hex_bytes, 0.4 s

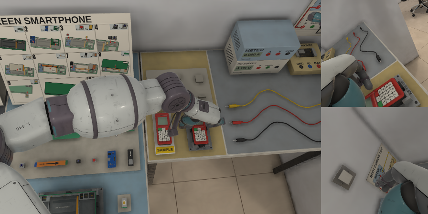R 432 439 450, -45 34 82, 89 27 37, 119, tips 21 -14 152, 30 130 154, 6 130 155. L 184 831 326, 1 100 4, -100 1 -7, 29, tips 24 -24 133, 25 -92 135, 9 -54 92. Camera 861, 6 90 43, 100 -6 0

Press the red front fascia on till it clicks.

8008008008008008000008008008008008008008008008007EB7FB7F082C8687C4D8F80178E800800868801800800800
